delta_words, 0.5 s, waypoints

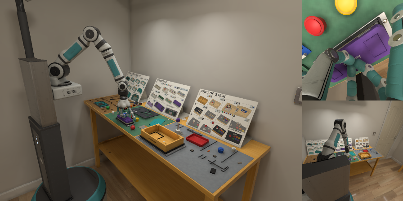R -204 570 1308, 1 100 0, -78 0 -62, 0, tips 0 -8 139, 99 -32 141, 7 5 139, -7 5 139, -100 -32 140. Base. Camera 1465, 0 31 95, 100 -1 0

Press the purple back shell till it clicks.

R left 1 up 25 tipleft 1 open 35t500484507i514496489m508515508r492516508l489497491 B500501500
